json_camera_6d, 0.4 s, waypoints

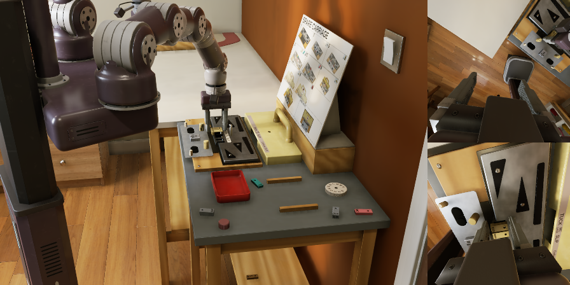R 8 -53 1562, 1 90 45, 99 -7 10, 45. L -228 -313 1552, 1 90 44, 52 37 -77, 94. Base. Camera 688, -1 -90 -45
{"right": {"position": [0.008, -0.053, 1.562], "rotation": [-0.123, -0.441, 0.889, 0.992, -0.067, 0.104], "gripper": 0.045}, "left": {"position": [-0.228, -0.313, 1.552], "rotation": [0.855, -0.239, 0.460, 0.519, 0.374, -0.769], "gripper": 0.094}, "base": [0.000, 0.000, 0.000]}

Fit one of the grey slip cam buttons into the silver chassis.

{"right": {"position": [0.008, -0.063, 1.556], "rotation": [-0.123, -0.442, 0.889, 0.992, -0.067, 0.104], "gripper": 0.050}, "left": {"position": [-0.227, -0.313, 1.552], "rotation": [0.855, -0.239, 0.460, 0.519, 0.374, -0.769], "gripper": 0.094}, "base": [0.000, 0.000, 0.000]}
